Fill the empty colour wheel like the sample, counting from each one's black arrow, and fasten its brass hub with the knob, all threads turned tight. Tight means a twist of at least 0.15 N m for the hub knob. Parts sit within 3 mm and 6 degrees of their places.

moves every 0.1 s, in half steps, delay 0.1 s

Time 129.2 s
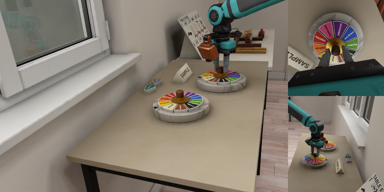C522 R571596533499600500568501426037

R502496499500368500500
R501496497500370500500
R501496498500390500500
R502498498500414500500
R502498498500448500500
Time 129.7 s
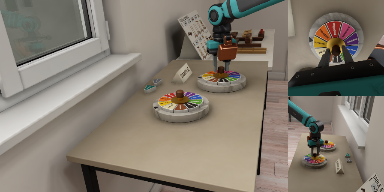C522 R571596533499600500599501512037

hold
hold
hold
hold
R501496498502510501482
R501496498502528501500
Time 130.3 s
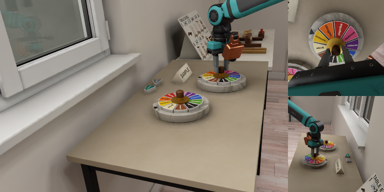C522 R571597534499600499594501535037

R501496498500562500500
R501496498500596500500
R500496498500620500500
R500496498500630500491
R502496498498632500500
